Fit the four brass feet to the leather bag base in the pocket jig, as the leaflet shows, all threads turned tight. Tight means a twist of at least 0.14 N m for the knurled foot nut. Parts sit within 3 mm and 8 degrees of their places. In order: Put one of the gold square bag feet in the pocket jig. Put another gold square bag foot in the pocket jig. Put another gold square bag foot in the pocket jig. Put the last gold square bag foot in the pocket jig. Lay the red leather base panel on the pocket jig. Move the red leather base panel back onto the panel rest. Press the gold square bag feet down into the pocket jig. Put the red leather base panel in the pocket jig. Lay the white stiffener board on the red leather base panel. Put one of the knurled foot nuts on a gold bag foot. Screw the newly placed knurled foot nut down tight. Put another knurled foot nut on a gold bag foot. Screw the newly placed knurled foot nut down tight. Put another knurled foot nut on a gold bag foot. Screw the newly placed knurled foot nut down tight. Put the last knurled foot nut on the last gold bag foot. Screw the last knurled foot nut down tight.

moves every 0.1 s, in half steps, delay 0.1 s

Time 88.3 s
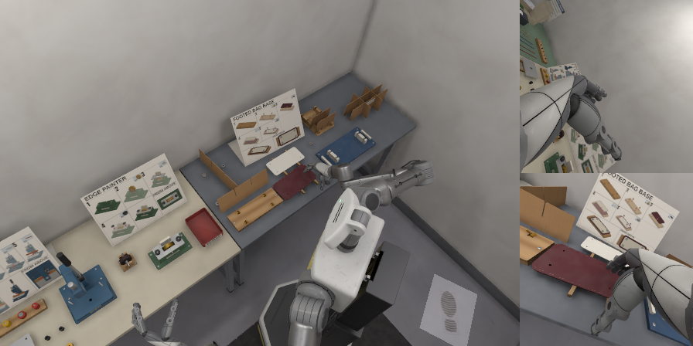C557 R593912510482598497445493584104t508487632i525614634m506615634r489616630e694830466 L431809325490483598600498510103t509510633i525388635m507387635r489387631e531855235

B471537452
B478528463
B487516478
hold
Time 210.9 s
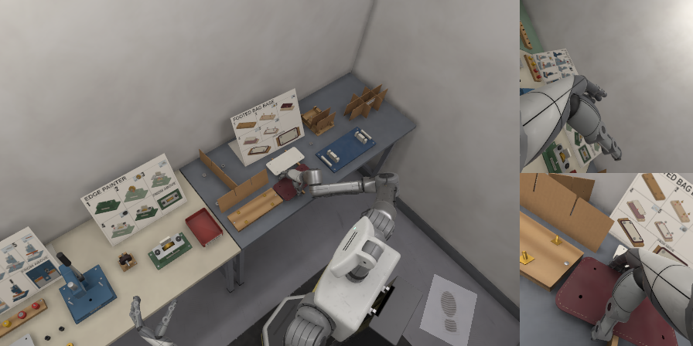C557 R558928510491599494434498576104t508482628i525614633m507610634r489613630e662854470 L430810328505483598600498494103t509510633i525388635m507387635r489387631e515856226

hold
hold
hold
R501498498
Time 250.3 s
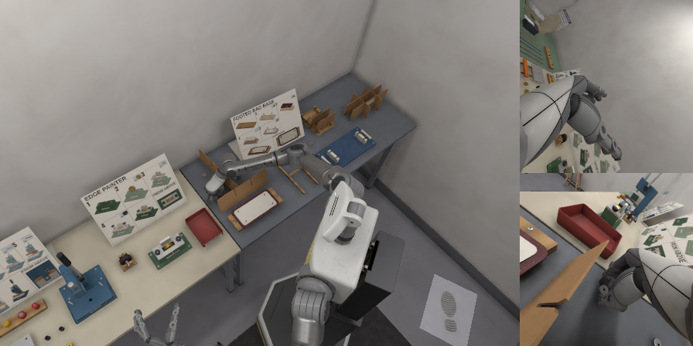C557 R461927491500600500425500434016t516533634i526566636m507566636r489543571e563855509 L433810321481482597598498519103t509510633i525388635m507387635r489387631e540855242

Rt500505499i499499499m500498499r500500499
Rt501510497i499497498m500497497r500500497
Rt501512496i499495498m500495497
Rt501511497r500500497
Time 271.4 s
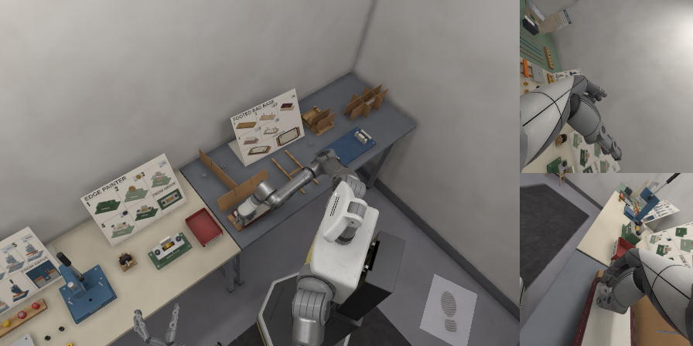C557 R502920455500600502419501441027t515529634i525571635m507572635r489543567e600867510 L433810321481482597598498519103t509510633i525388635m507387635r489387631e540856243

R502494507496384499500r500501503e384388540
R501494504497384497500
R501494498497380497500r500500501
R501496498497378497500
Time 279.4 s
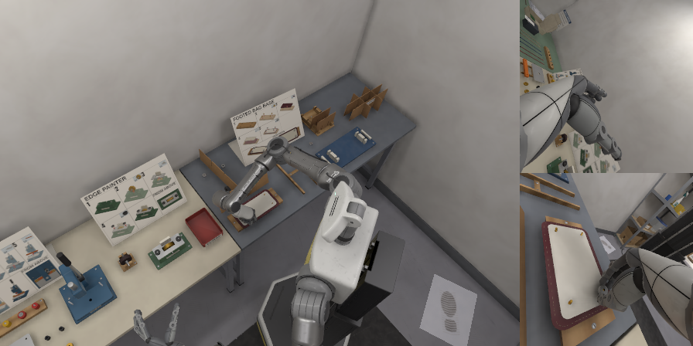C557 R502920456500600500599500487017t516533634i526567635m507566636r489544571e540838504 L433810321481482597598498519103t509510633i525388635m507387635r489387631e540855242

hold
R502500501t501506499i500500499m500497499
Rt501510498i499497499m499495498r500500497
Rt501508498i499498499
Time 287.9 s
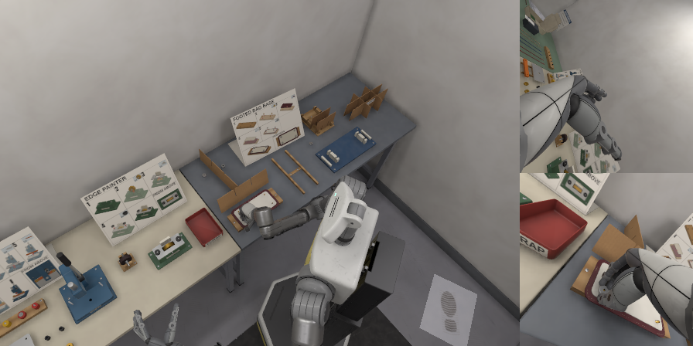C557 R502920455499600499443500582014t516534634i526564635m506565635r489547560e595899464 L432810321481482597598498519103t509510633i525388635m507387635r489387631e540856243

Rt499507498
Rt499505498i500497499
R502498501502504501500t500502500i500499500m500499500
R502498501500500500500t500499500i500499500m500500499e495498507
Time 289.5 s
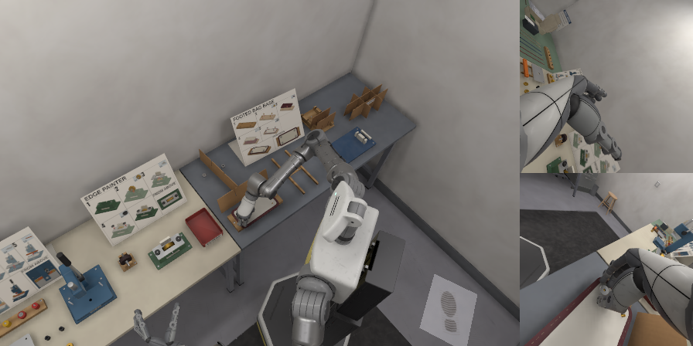C557 R502920455499600503446502416024t515530634i526571635m507571635r489545567e582842522 L433810321481482597598498519103t509510633i525388635m507387635r489387631e540856243

R501494496497382497500
R501496498497380497500r500500501
R501496498499378496500r500500501
R501496498501376496500
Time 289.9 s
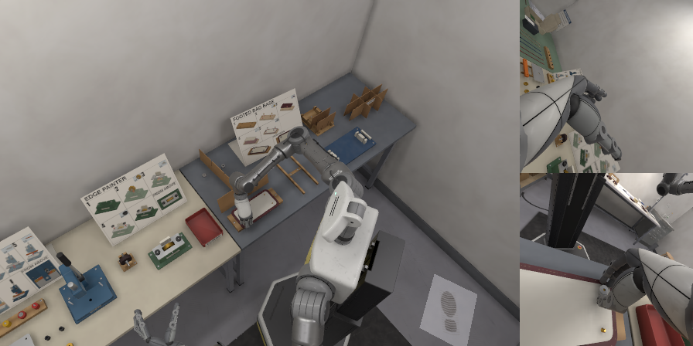C557 R502920456498600500537501407025t515530634i526571635m507571635r489543570e560837517 L432810321481483597598498519103t509510633i525388635m507387635r489387631e540856243

R501496498503378499500e404490436
R501498498503380499500
R500498500503412499500
R502498501503460499500
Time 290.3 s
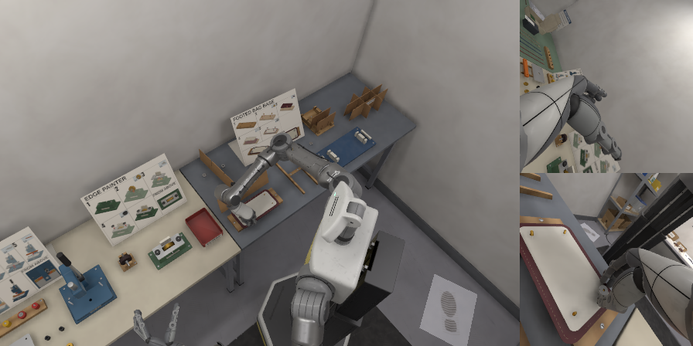C557 R502920456499600499595501470025t515530634i526571635m507571635r489543571e542836506 L432810321481482597598498519103t509510633i525388635m507387635r489387631e540856242

hold
hold
hold
Rt501504500i500496500m500496500
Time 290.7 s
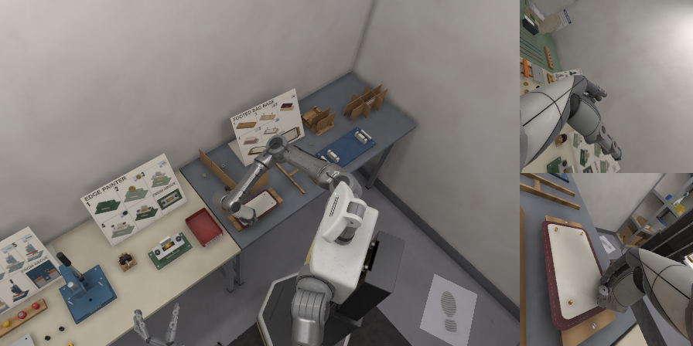C557 R502920456499600500599501487025t515530634i526571635m507571635r489543571e539836504 L433810321481482597598498519103t509510633i525388635m507387635r489387631e540856243

Rt501505500
Ri500495500m500495500
Rt500499500i500495500m500495500
Ri500495500m500495500
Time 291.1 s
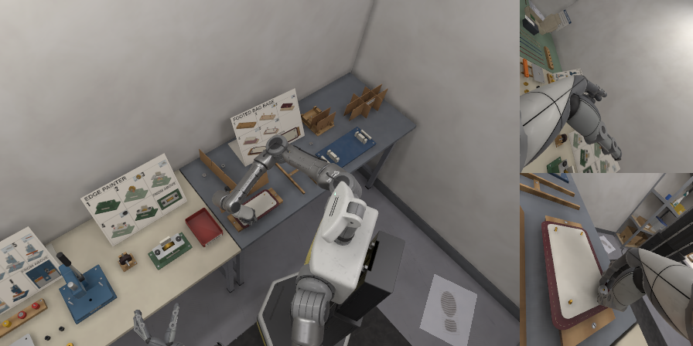C557 R502920455499600500599501487018t516533634i526567635m507568635r489543571e538836504 L432810321481482597598498519103t509510633i525388635m507387635r489387631e540856242

Rt500501500i500499500m501500500
Rt501507498i499499499m500499499
Rt501512497i499498499m500498498r500500497
Rt501513496i499496498m499495497
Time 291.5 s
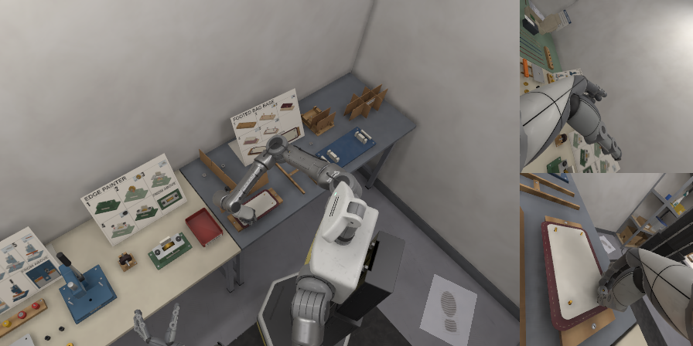C557 R502920456499600500599501487016t516533634i526565635m507566635r489543571e538836504 L433810321481482597598498519103t509510633i525388635m507387635r489387631e540856242

Rt501511497i499495498r500500497
R504498501500534500500t501510497r500500497
R504500499500582500500t501510498r500500497
R504500501500612500500t501510498m500495499r500500497e567504551
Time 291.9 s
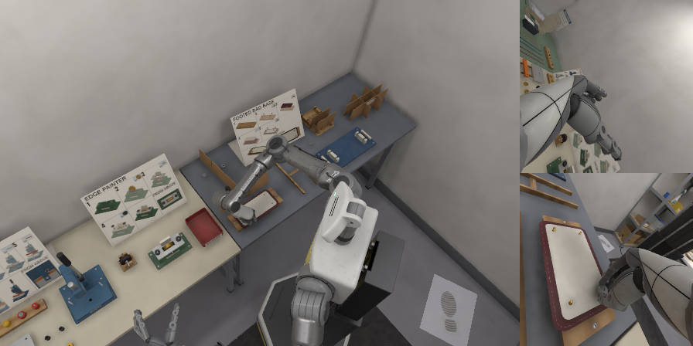C557 R502920455499600500598501478014t516535634i525565635m506565634r489544567e540836505 L432810321481482597598498519103t509510633i525388635m507387635r489387631e540856242

R504498501497620501500t500510497m500496499r500501497
R504498501497622501500t500511497r500501497
R504500501497622501500t500510497r500501497e602504555
R504500501497620501500t500510497r500501498
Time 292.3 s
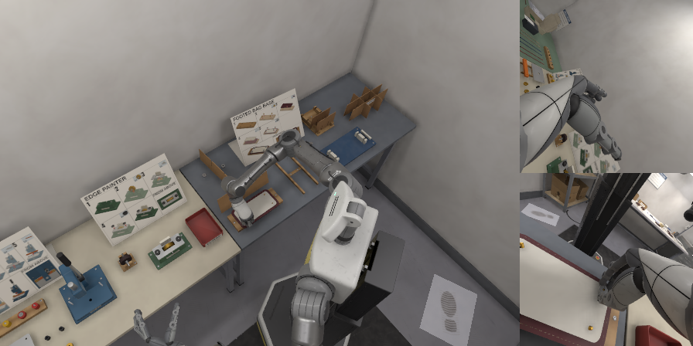C557 R502920456500600501548501413013t516535634i525564635m506564635r489544563e556837515 L433810321481483597598498519103t509510633i525388635m507387635r489387631e540855242

R504500501497618501500t500510497
R504500499497614503500t500510497r500502499e613540523
R504498499497610503500t500510497e621578500
R505498498499612504500t500510497
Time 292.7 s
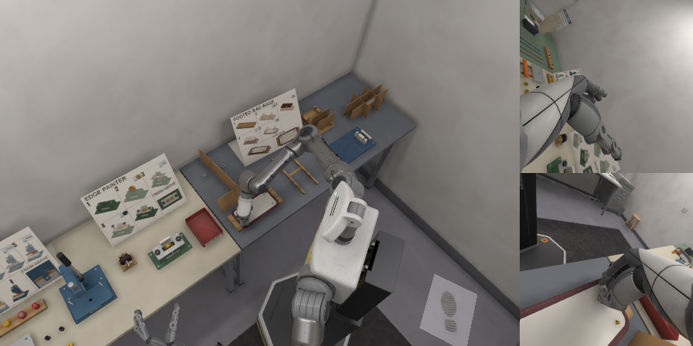C557 R502920456501600501465502406013t516535634i526565635m506564635r489546561e578840522 L433810321481482597598498519103t509510633i525388635m507387635r489387631e540855242

R503500497501618504500t500510497
R501500496501620504500t500510498
R501500498501622504500t500510498e570654378
R501500498501624504500t499510497
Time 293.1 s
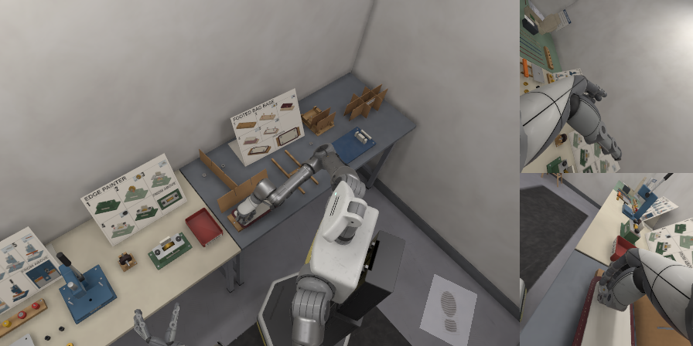C557 R502920455502600500407501462013t516535634i525564635m506565635r489547560e599865511 L433809321481483597598498519103t509510633i525388635m507387635r489387631e540855242

R500500500503622503500t499510497
R500500500504622501500t499510497
R500498500504622499500t499510497e449582342
R503498499503602499500t499511497
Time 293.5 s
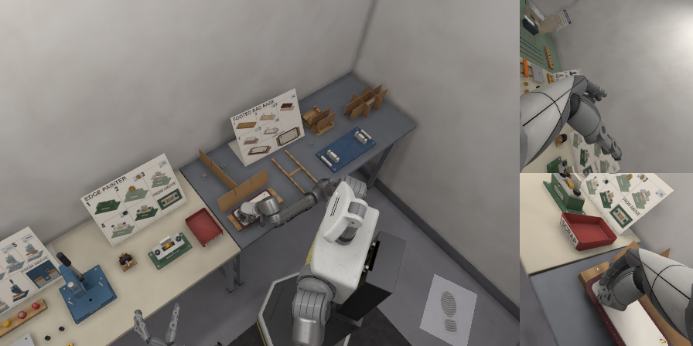C557 R502920456500600499412500548013t516535634i525564635m506564635r489547560e602892480 L433810321481482597598498519103t509510633i525388635m507387635r489387631e540855243

R503498499503554499500t499510497
Rt499510497
R504500501502502501500t499509497
R502500501502502501500t499509497
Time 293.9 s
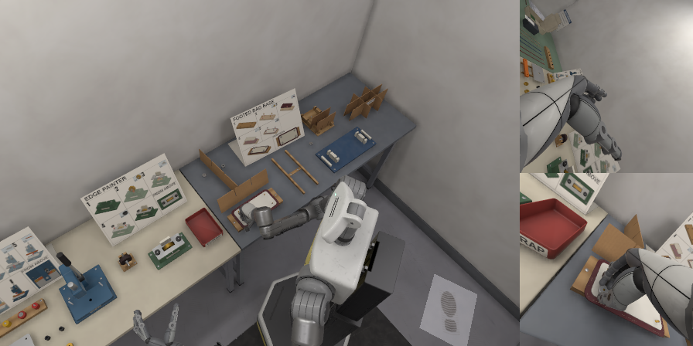C557 R502920455500600499443501582013t516536634i525564635m506565635r489547560e595899464 L432810321481482597598498519103t509510633i525388635m507387635r489387631e540856243

R502498501t499509497
Rt499509497
Rt499505499i500498500m500497499
R502498501500504500500t500501500i500499500m500499500
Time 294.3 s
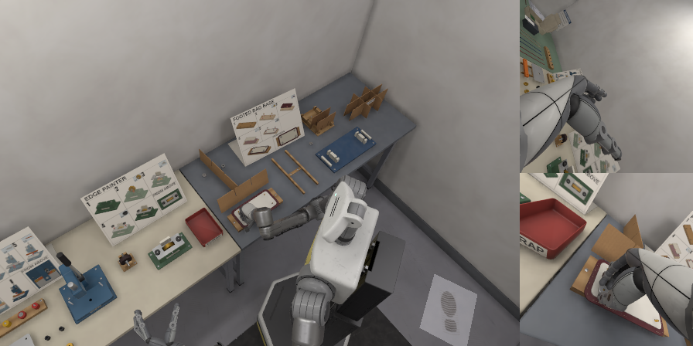C557 R502920455500600500443500582013t516536634i526564635m506565635r489547560e595899463 L432810321481482597598498519103t509510633i525388635m507387635r489387631e540856243

R501498503500484500500t500499500i500501500m500501500
R501498503500436500500e532470585
R502498501500396500500t500499500i500502500m500501500
R503498503499380502500i500502500m500501500e543418655
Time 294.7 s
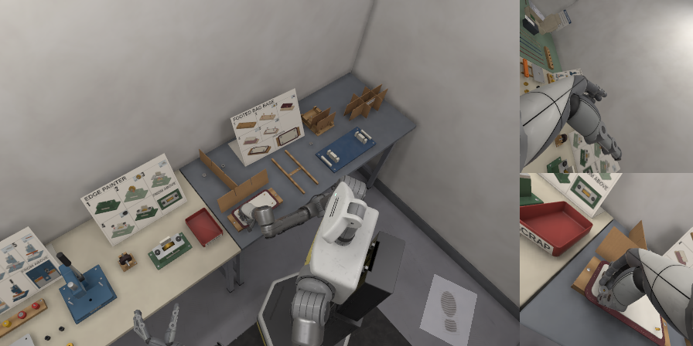C557 R502920455500600501429500570016t516534634i526565635m506567635r489547560e598897470 L432810320481482597598498519103t509510633i525388635m507387635r489387631e540856243

R503498503497378501500t500498500i500503500m500503500
R504498501496378501500
R504498499496378501500
R504498501496378501500i500501500m500501500r500499501
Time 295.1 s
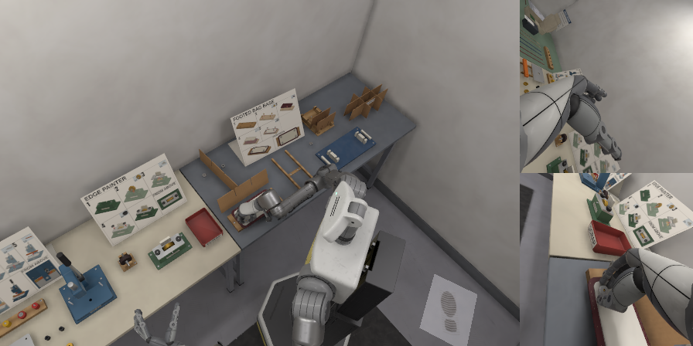C557 R502920455501600502401501489021t515532634i526568635m506569635r489547560e603877501 L433809321481482597598498519103t509510633i525388635m507387635r489387631e540856243

R502496505496380499500m500501500r500499502
R502498507496386499500i500501500
R500498506494404498500
R501496503496444499500
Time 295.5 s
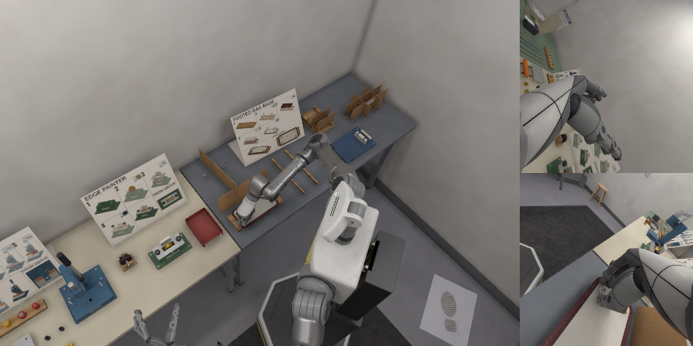C557 R502921455499600502445502417022t515531634i525569635m506570635r489546562e585846522 L433810321481482597598498519103t509510633i525388635m507387635r489387631e540856243

R503496499496480499500
Rt500499500i500501500r500499503
R504498501r500498505
Rt500502500i500499500m501498500r500498508
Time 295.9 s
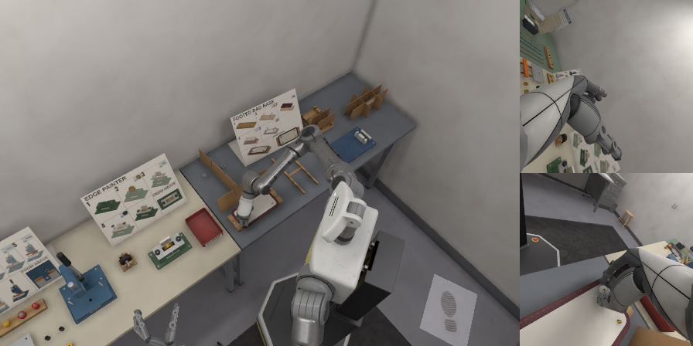C557 R502920455499600500467500406023t515531634i526569635m506570635r489546563e578839523 L433810321481482597598498519103t509510633i525388635m507387635r489387631e540856242

Rt501504500i500497500m501496500
Rm500495500
Rt501504500i500497500m500495500
Rt500499500i500497501m500495500
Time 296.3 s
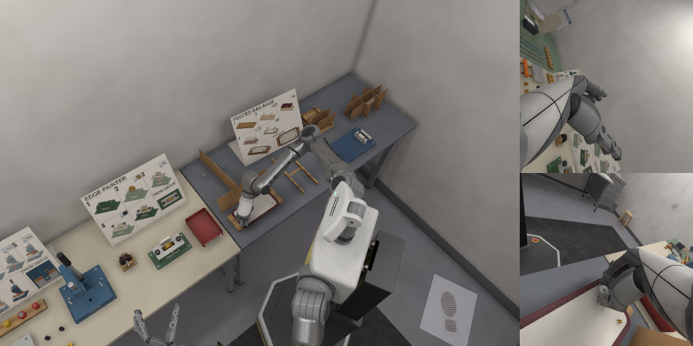C557 R502920455500600500467500406018t516533634i526567635m507567635r489544571e578839523 L432810321481482597598498519103t509510633i525388635m507387635r489387631e540856242

Ri500497501m500499500
Ri500496500
Ri500496500
Rt501509498i499495498m500495498
Rt502519495i498491497m500490496r500500497
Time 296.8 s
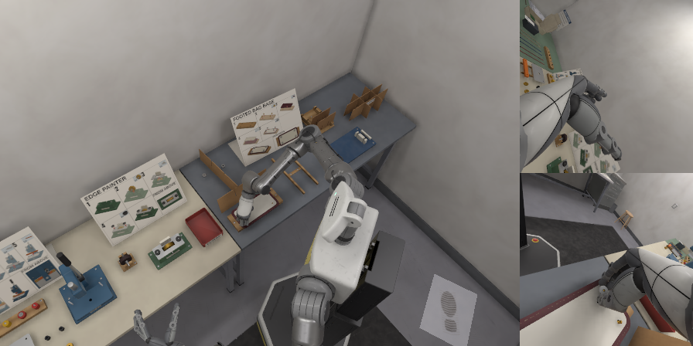C557 R502920455500600500467500406017t515532634i526564636m507565636r489544571e577839523 L433810321481482597598498519103t509510633i525388635m507387635r489387631e540856242

R501500503500510500500t502521494i498490496m499489496
R502500501500536500500t502520494m499490496r500500497
R502498501500562500500t502520493i498489496r500500497e563548495
R503498499499574502500t502522492i497488496m500489495r500500497
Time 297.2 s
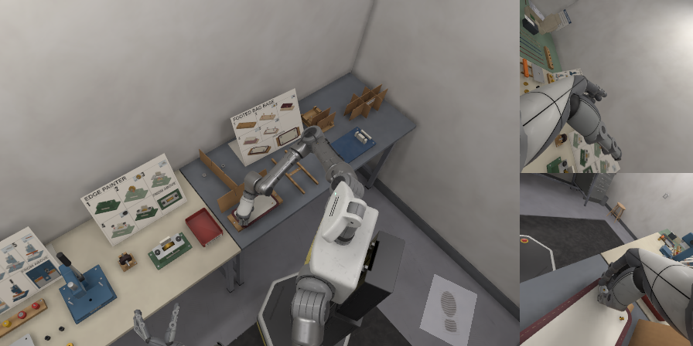C557 R502920455500600500457500410012t516535634i526563635m506563635r489544568e580840523 L432810321481482597598498519103t509510633i525388635m507387635r489387631e540855242

R503500499499576502500t502525490i497487495m500487494r500500497
R503500499501576503500t502527489i497486494m499486493r500501497
R503498499501576503500t502527489r500501497
R503498499501578503500t502527490r500501497
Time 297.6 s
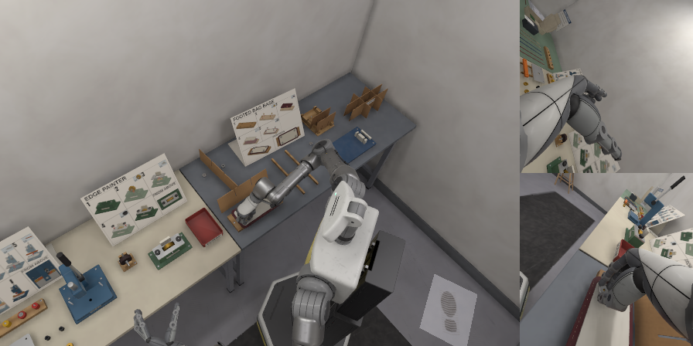C557 R502920455500600500413500451011t516535634i526562635m506563635r489544564e595857517 L433810321481483597598498519103t509510633i525388635m507387635r489387631e540855242

R502498501501578503500t502526490i497487495
R502498501501578503500t502526490r500501498
R502498501502576501500t502526490
R502498501502576501500t502526490r499502499
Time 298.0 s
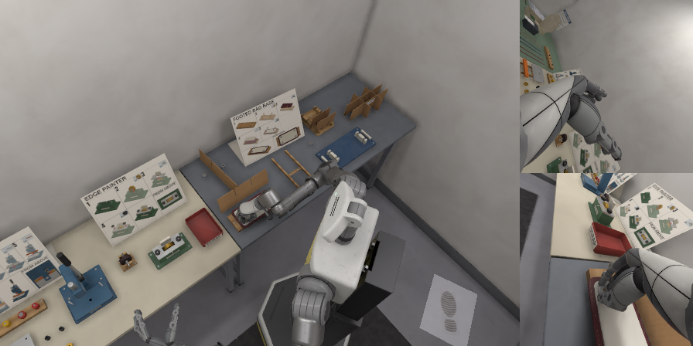C557 R502920455500600499400500504011t516535634i527562635m505563635r489545561e604877501 L433810321481483597598498519103t509510633i525388635m507387635r489387631e540855242

R502498501502576501500t502526490e484568406
R502498501500578500500t502526490
R502498501500578500500t502527490
R502498501503578499500t502527490e458544403
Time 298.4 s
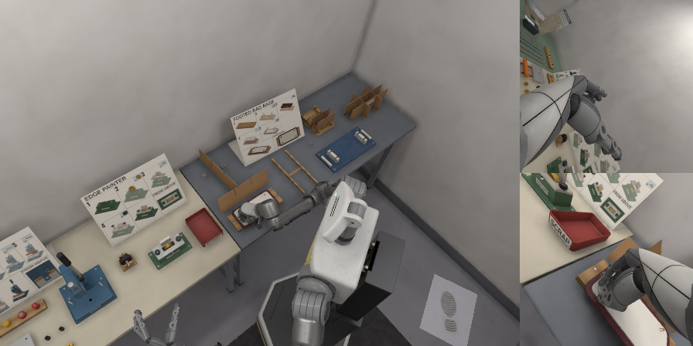C557 R502920455499600499417500556012t516535634i527562635m505563635r488547560e602891482 L432810321481482597598498519103t509510633i525388635m507387635r489387631e540856243

R502500501503568499500t501525490i497488495
R502500501503538499500t501524491m501487494
R504500501503512499500t501526489m501486493
Rt501526490
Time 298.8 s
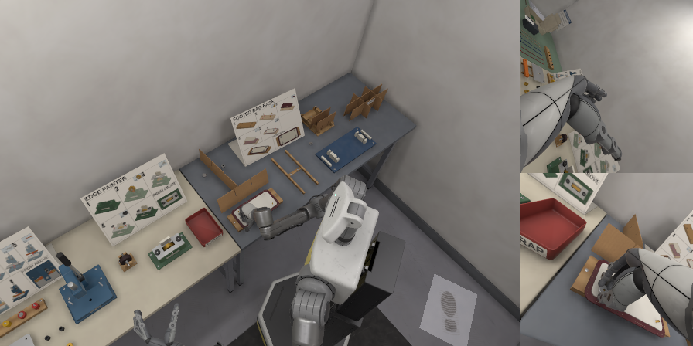C557 R502920455499600500444500583010t516536634i527561635m506563635r488547560e595898466 L432810321481482597598498519103t509510633i525388635m507387635r489387631e540856243

Rt501526490
Rt500517494i497492497m499490496
Rt500504499i499498499m499498499
Rt500499500i500501500m499500500
R502500501m500501500
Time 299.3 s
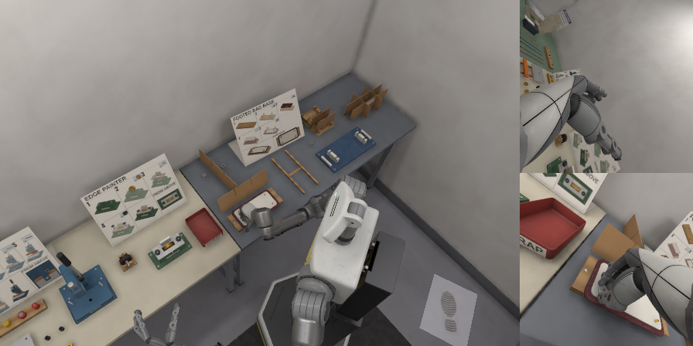C557 R502920455500600500444499583012t516535634i527563635m507564636r488547560e594898465 L432810321481482597598498519103t509510633i525388635m507387635r489387631e540856243

hold
Rt500499500i500501500m501501500
Rt500497500i500503500m501503500
Rt499494500i500508500m500508499r500498504
Ri499508500m500508499r501497507
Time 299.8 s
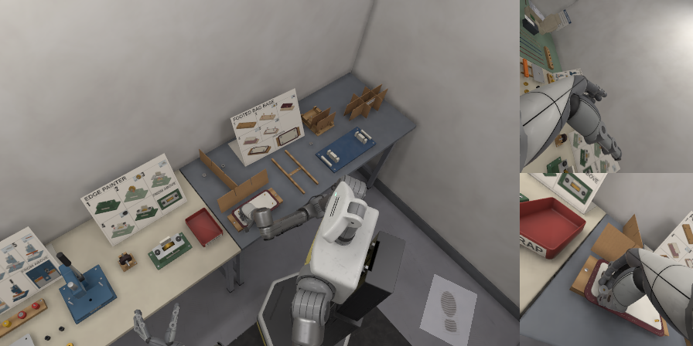C557 R502920455500600500444499583017t516533634i527565635m507567636r488547560e594898465 L433810321481482597598498519103t509510633i525388635m507387635r489387631e540856243

Rt500498500i499505500m500504500r501497507
Rt500501500i499501500r500499506
Rm500498500r500500504
Rr500500503
